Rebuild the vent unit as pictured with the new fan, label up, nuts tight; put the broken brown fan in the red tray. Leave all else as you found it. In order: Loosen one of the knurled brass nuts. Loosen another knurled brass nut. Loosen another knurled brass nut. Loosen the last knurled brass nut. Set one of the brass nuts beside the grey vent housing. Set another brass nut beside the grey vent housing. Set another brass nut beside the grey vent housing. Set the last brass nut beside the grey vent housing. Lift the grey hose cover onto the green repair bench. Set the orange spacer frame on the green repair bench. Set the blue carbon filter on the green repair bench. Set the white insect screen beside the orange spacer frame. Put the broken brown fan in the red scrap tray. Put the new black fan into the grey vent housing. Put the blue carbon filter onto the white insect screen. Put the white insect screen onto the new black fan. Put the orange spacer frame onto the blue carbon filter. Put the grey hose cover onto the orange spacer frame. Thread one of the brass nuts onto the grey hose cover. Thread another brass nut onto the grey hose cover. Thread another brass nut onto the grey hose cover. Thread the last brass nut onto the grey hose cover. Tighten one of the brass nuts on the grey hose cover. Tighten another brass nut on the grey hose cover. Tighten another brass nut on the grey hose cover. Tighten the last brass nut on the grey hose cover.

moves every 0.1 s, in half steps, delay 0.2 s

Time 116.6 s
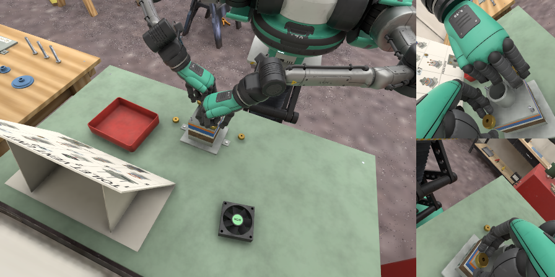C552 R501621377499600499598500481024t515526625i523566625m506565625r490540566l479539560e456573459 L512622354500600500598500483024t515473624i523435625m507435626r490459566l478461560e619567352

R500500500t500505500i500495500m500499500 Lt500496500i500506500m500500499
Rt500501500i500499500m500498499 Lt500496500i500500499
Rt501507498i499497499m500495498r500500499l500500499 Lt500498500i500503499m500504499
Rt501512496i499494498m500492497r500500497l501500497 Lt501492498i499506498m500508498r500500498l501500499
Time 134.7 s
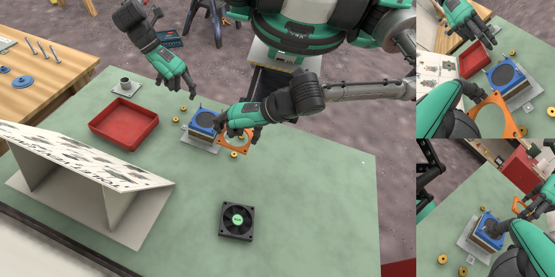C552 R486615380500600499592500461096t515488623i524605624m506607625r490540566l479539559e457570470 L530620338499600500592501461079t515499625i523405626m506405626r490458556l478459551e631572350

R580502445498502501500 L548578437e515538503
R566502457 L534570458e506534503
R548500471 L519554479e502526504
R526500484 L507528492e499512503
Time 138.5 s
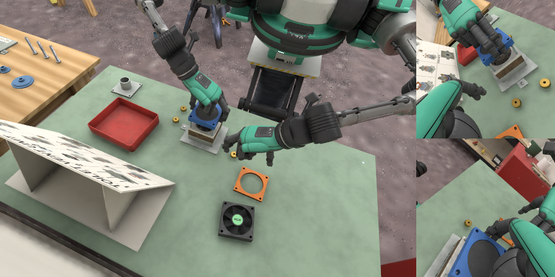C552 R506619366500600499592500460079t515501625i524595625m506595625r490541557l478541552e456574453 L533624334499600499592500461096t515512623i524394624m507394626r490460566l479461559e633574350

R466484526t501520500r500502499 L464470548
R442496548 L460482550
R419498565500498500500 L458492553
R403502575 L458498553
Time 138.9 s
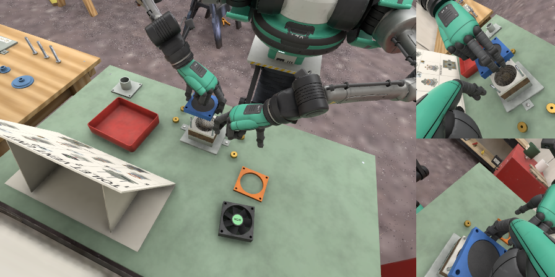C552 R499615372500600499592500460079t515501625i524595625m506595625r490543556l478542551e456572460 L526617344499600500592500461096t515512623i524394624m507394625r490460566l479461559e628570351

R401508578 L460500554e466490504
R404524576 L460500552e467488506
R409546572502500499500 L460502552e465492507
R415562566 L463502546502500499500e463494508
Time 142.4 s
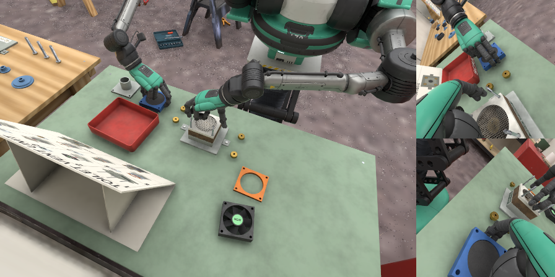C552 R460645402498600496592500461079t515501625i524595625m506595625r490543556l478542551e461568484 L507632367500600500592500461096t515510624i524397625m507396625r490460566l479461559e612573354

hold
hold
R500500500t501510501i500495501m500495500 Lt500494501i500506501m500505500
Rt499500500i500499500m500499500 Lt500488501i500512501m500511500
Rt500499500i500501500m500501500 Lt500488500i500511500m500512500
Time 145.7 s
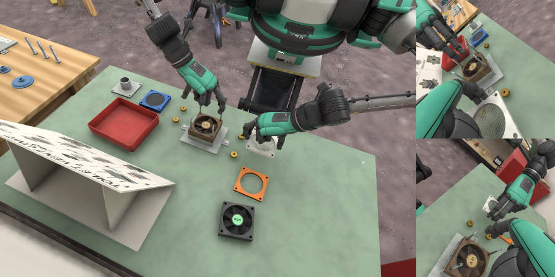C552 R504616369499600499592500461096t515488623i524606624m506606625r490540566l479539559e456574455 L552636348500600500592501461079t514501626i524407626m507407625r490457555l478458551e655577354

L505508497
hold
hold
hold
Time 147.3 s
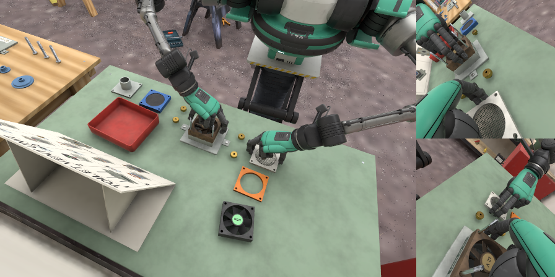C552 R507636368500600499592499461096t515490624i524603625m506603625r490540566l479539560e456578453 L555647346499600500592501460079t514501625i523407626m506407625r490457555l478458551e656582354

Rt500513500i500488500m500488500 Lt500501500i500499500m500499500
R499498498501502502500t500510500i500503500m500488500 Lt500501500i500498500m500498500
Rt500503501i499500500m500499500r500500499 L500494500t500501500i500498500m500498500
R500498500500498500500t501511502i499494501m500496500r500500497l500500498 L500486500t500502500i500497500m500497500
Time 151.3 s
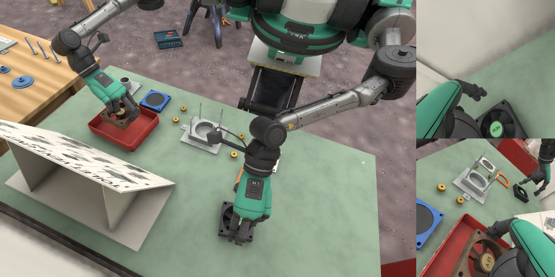C552 R440634373499600498589500454079t515501625i524595626m507595625r490543556l478542551e456577455 L526636295500600500518500598096t515508624i524397625m506397625r490460566l479461559e607573356

R503526501 L501524502
R501520502 L501524502
R501514502498502501500 L501522502
R501508502 L500512500
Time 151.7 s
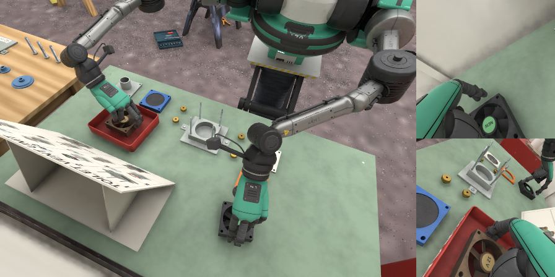C552 R441641373499600498589500454079t515501625i524595626m507595625r490543556l478542551e456578454 L526642295500600500517500599096t515509624i524398626m506397625r490460566l479461559e607577356

hold
Rt502520500m499490500
R500500500
Rt502515501i500493501m499492500 Lt500496501i500501500m500503500
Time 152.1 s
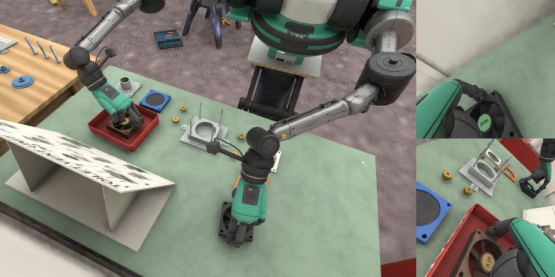C552 R441643374499600497588500453079t515501625i524595626m507595625r490543556l478542551e456578455 L526645296500600500517500599096t515509624i524398626m506397625r490460566l479461559e606577356

Rt500505500i500498500m500497500 Lt500490501i500506500m500508500
R500498500t499499500i500501500m501500500 Lt500487500i500509499m500512500
Rt499499500i500501500m500501500 Lt500490499i500495498m500512500
Rt499499500i500502500m500502500 Lt499500500i500497500m500501500
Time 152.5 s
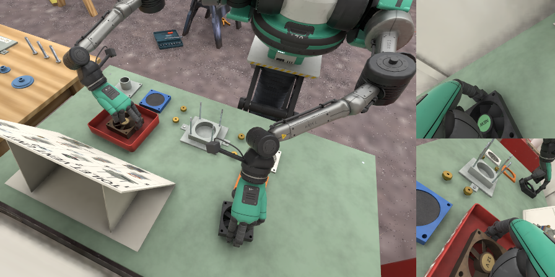C552 R441643374499600497588500453080t515500625i524595626m506595625r490543556l478542551e456578455 L526645296500600500517500599089t515505625i524401626m506400625r490460566l479461559e606577356

R500494500t500498500i500502500m500503500 Lt500492502i500502501m500503500r500500498l500499499
R500486500t500494500i500505500m500506500r500499501l500499501 Lt500483502i500510502m500508500r500500497l501500497
R502472499t500491499i500507499m500509500r500499502l500498504 Lt501480501i500509501m500509499r500500497l501499497
R503460501t500493499i500506499r500498506l500499503 Lt500481500i499508501m500512499r500500497
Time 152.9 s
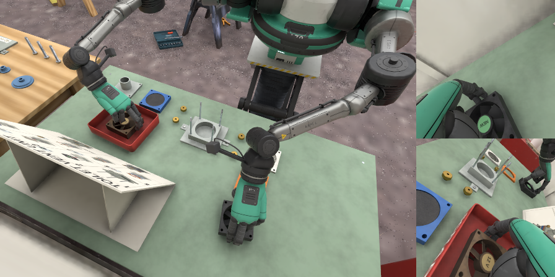C552 R441642374499600497588500453085t515498625i524598626m507598625r490543556l478542551e456578455 L526645296500600500517500599083t515501625i524402626m506405625r490460565l478461559e606577356

R501454502t500496499r500499504l501499505 Li499508501r500500497l501500498
R502456504r500499507 Lr500500497l500500498
R516474523502498499500r500499505l501499504 L500494500r500500497l500500498
R530490545502496499500r500499503l500500502 L500488500
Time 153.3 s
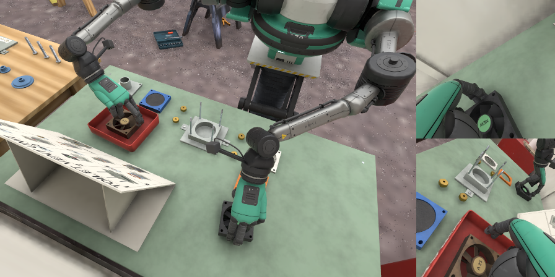C552 R441635374499600497588500453096t515489623i524605625m507606625r490541561l478540555e456577456 L526645296500600500517500599079t515499625i523405626m506405625r490460562l479460556e606577356

R547498570502494499500r500500501l500500502 L501476502r500499497l500499498e505482497
R559498589501494497500r500500501l500500501 L501466506500502500500e509476495
R565498595501492497500 L497462524500516500500e524474490
R560502590502492499500 L490460546500532500500r499499499l500499499
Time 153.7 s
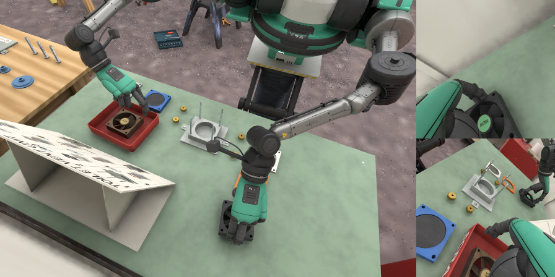C552 R447632383499600498590500455096t514488623i524604625m507606625r490540565l479539559e456573467 L526643295500600500517500599079t515499625i523405626m506405625r490460558l479460553e607576356

R545516565 L485452566500548500500
R526526536501498497500 L480444583500560500500
R510520515 L477438591500566500500r500498499l500500499e546468490
L476436593500566500500e537468494
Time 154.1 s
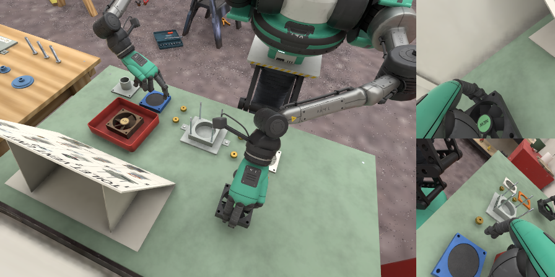C552 R460634401499600498592501460096t514488623i524604625m507606625r490540566l479539560e461566485 L524632307500600500543500590079t515499625i523405626m506405625r490459557l478458552e617569352

R501500502 L477438595500566500500e525476496
L477444595502568499500e517486498
L476456593502568499500e506496499
L474472594502568499500e496506500
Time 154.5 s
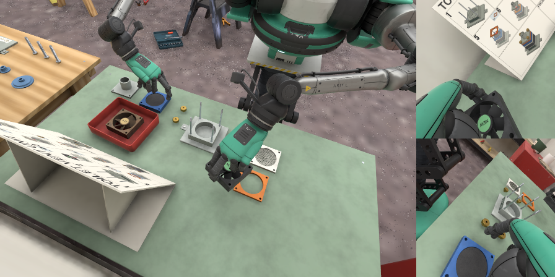C552 R461635402500600499592500460096t514488623i524604625m507606625r490540566l479539560e461566486 L518619327500600499581501559079t515499625i523405626m506405625r490457556l478459551e623563352

L475486596502568499500e489514501
L475492596502568499500e479520502
L476494593500568500500e471524504
L477496591501564502500e465524507
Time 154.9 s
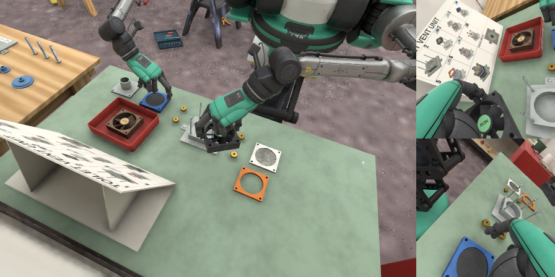C552 R461635402500600499592500460096t514488623i524604625m507606625r490540566l479539560e461566486 L514614345500600499598500518079t515499625i523405626m506405625r490457556l478459551e622564352

L480496578503554501500
L484498560502544499500
L491498534502526499500
hold
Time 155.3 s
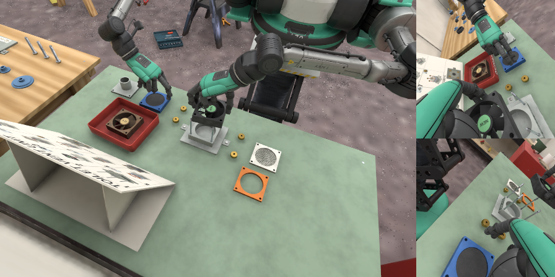C552 R460635402500600499592500460096t514488623i524604625m507606625r490540566l479539560e461566486 L509612365499600500595500468079t515499625i523405626m506405625r490457556l478459551e614569353

hold
hold
R500514500500498500500t501502501i500499500m500497500 L501512497501498502500
R497530499t501504501i500498500m500498500 L501524497503496501500
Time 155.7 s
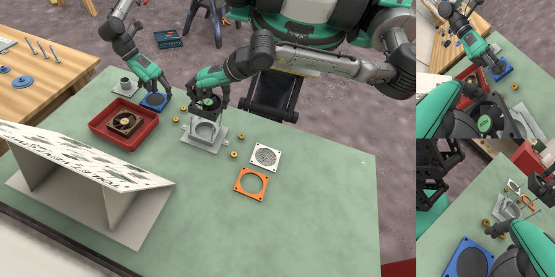C552 R461635402500600499592500460096t514488623i524604625m507606625r490540566l479539560e461566486 L508612368500600500592500461079t515499625i523405626m506405625r490457556l478459551e612570354

R499536498t500510503i500496502m500495501r500500498l500500498 L501524497
R500532500t500502501i500503499m500499500r499500500l501500500 L499518498
R500528500t500498500r500500501 L500514500
R501526502t500496499r500500501l500500501 L501510502
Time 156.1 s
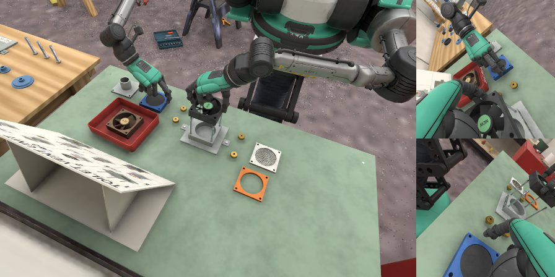C552 R460642402500600499592500461091t515495625i524599626m507603626r490540565l478539559e461567483 L508617367499600501593501462079t515499625i523405626m506405625r490457556l478459551e613573354

R501516502 L500506500
L500502500
hold
hold
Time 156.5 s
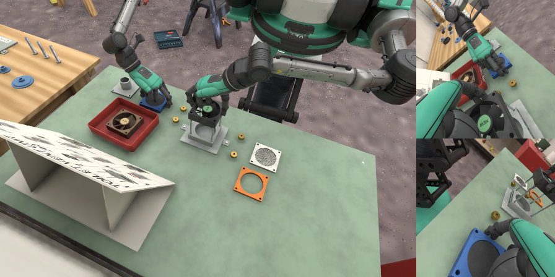C552 R460646402500600499592500461096t515491624i524603625m507603625r490540566l478539560e460568482 L508619367499600501593501462079t515499625i523405626m506405625r490457556l478459551e613574354

Rt500506500i500494500m500495500 L500506500
R502498499500498500500t500512500i500488500m500489500 L500514500
Rt500512500i500488500m500488500 L500516500
R499498498500502500500t500510500i500490500m500488500 L500514500
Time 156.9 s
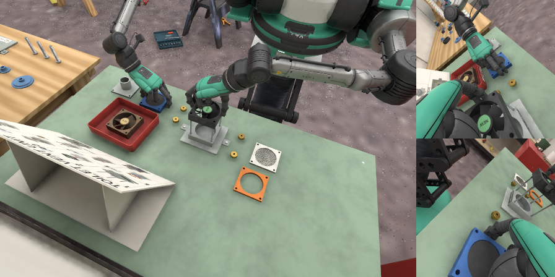C552 R460646402500600499592500461084t515498625i523596625m507598625r490540566l478539560e460568482 L508620368499600501593501462079t515499625i523405626m506405625r490457556l478459551e613575354

R500498500500502500500t500506501i500498501m499500500 L500508500
Rt500514501i500495501m500497500r500500497l501500498
Rt501523501i499491501m500494500
R500500500i499489501m500491500r500500497l501500497
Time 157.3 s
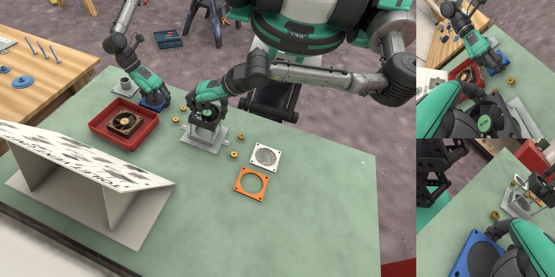C552 R460646402500600499592500461081t515499624i524594625m506594625r490540566l478539560e460568482 L508623367499600501593501463079t515499625i523405626m506405625r490457556l478459551e613576354

Rt501522500i499487500m500489499r500500497
R500498500i499487501r500500497l501500497
R500494500r500500497
R500488500r500500497l500500498
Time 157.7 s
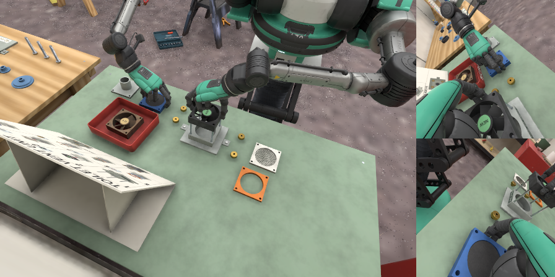C552 R460646402500600499592500461079t515501624i524594625m507594625r490540561l479539556e460568482 L508623367499600501593501462079t515499625i523405626m506405625r490457556l478459551e613576354

R501478502r500501497l500500498
R501468502
R502458499r500501498l500501498
R502448495
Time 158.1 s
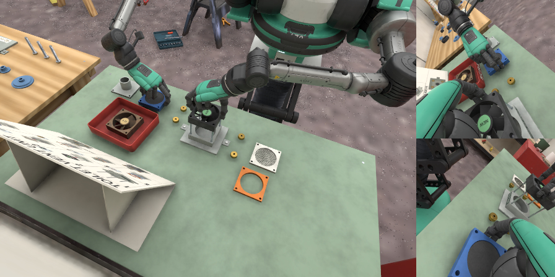C552 R460643402500600499592500461079t515501624i524594625m507594625r490540558l479539553e460567483 L508623367499600501593501462079t515499625i523405626m506405625r490457556l478459551e613576354

R503432480
R507416461r499501499l500501499
R509414444
R508420437
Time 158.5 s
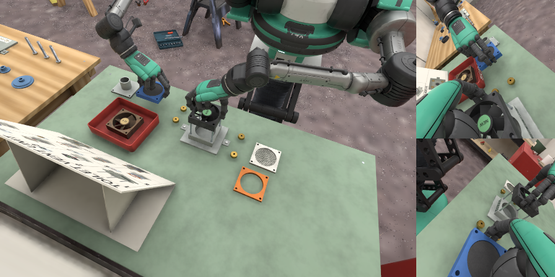C552 R461627398500600499592500461079t515501624i524594625m507594625r490541557l479540552e460566483 L508622367499600501593501463079t515499625i523405626m506405625r490457556l478459551e613576354

R508436446t502522500r500502499l500501500
R507454461500502500500
R503474480
hold
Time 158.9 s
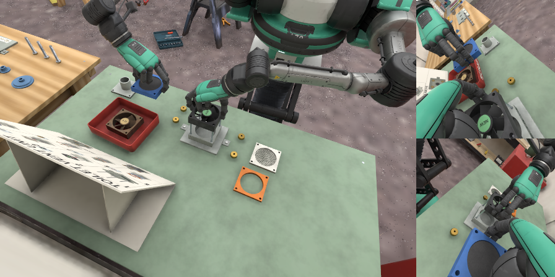C552 R463614387500600499592499461079t515501625i524594625m507594625r490543556l478541551e458569475 L508623367499600501593501463079t515499625i523405626m506405625r490457556l478459551e613576354

hold
hold
hold
hold
L501522502e502504499
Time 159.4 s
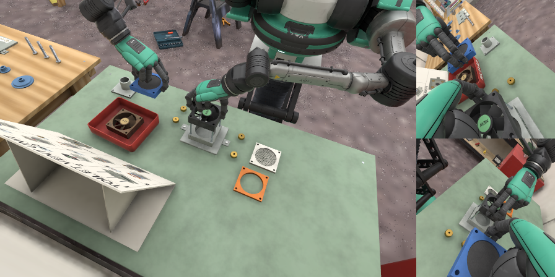C552 R463612386500600499592499460079t516501625i524594625m507594625r490543556l478542551e457569473 L508623367499600501593501462079t515499625i523405626m506405625r490457556l478459551e613576354

L501546502e503516501
Rt500522500 L502556499e501526502
L500552500i501507501m499512500e499524503
L500542500
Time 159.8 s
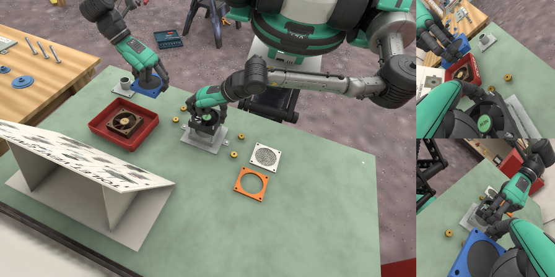C552 R463612386500600499592499460079t516501625i524594625m507594625r490543556l478542551e457570473 L508631367499600501593501462079t515499625i523405626m506405625r490457556l478459551e613579354

L500526500
L501512502
hold
hold
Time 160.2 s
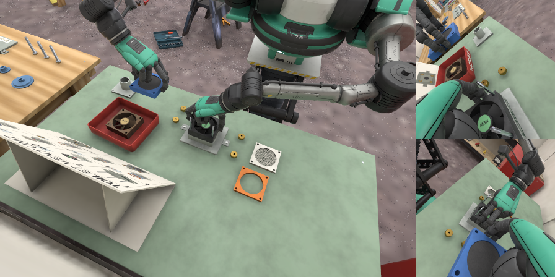C552 R463612386500600499592499460079t515501625i524594626m507594625r490543556l478542551e457570473 L508637367499600501593501463079t515499625i524405626m506405625r490457556l478459551e613582354

Lt500491500i500503500m500506500
Lt501500500i500501500m500501500
Lt500501500i500499500m500499500
L502498499t500501500i500498500m500498500
L502494499t500501500i500497500m500498500
L500488500t500502500i500497500m500497500
L500470500t500509499i500494499m500491500r500502504l500501503
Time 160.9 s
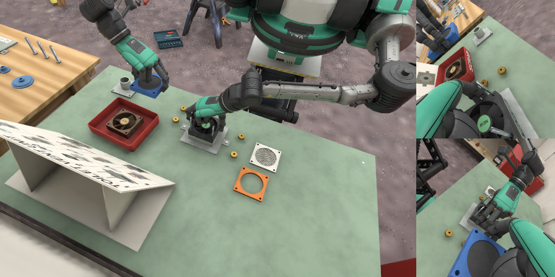C552 R463612386500600499592499460079t515501625i524594626m507594625r490543556l478542551e457570473 L508637368499600501593501462084t515501625i524403626m506403625r490457556l478459551e613582354

L501454502t500509499i500495499r500501503
L501446502t500507499i500496499r500502507l501502506
L500446500r500500504
L500448500r500500504l500500503e499470498
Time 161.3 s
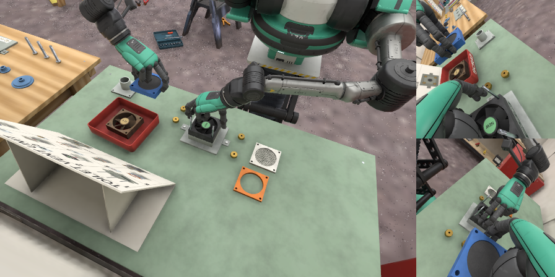C552 R463612386500600499592499460079t515501625i524594626m507594625r490543556l478542551e457570473 L508630368499600501593501462096t515510624i524396625m506394625r490458559l478460554e613578354

L506452499t500501500r500500502l500500502
L531464486r500500502
L562480472
L595488458500502500500r500501501l501500501
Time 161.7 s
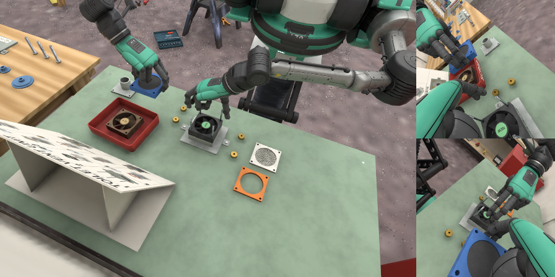C552 R463612386500600499592499460079t515501625i524594626m507594625r490543556l478542551e457570473 L509619367499600501593501462096t515512623i524395625m506394625r490459564l478461558e616573353

L617490448r500501501e609500489
L623506446499502498500e616504499
L617530448e607516508
L601568457e591532514
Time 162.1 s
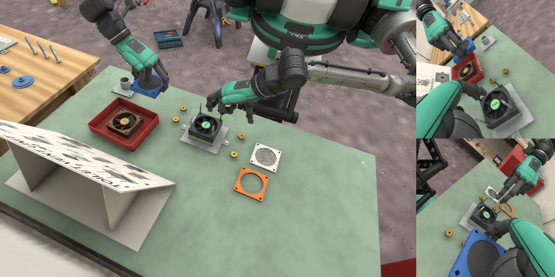C552 R463612386500600499592499460079t515501625i524594626m507594625r490543556l478542551e457569473 L530617357498600500592502462096t515512623i524395625m506394625r490460565l479461559e638574351

L585594463501502497500e570542518
L563590470e549538517
L547568478e534526514
L526538489
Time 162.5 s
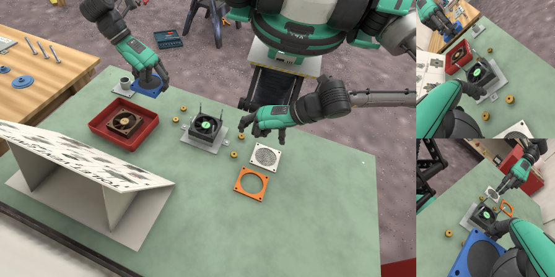C552 R463612386500600499592499460079t515501625i524594626m507594625r490543556l478542551e457570473 L551632348499600501592501461096t515512623i524395625m506394625r490460566l479461559e655582354

hold
hold
hold
hold
